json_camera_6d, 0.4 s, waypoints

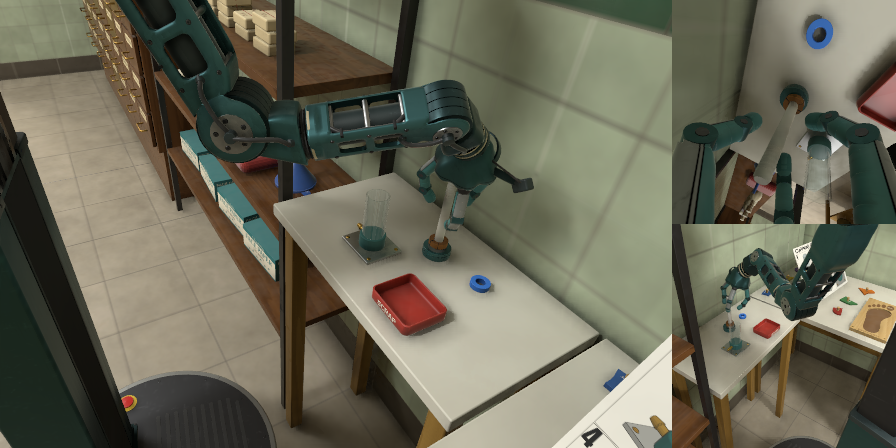R 196 -32 800, -3 58 82, -92 31 -25, 54, tips 0 -36 153, 30 18 153, -30 18 152. Base. Camera 558, 6 -80 -60
{"arm": {"position": [0.196, -0.032, 0.800], "rotation": [0.399, 0.755, -0.520, -0.917, 0.313, -0.249], "gripper": 0.054, "thumb": [0.000, -0.036, 0.153], "index": [0.030, 0.018, 0.153], "middle": [-0.030, 0.018, 0.152]}, "base": [0.000, 0.000, 0.000]}

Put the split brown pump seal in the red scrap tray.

{"arm": {"position": [0.187, 0.041, 0.851], "rotation": [0.265, 0.828, -0.494, -0.963, 0.250, -0.098], "gripper": 0.054, "thumb": [0.000, -0.035, 0.153], "index": [0.031, 0.018, 0.153], "middle": [-0.031, 0.018, 0.152]}, "base": [0.000, 0.000, 0.000]}
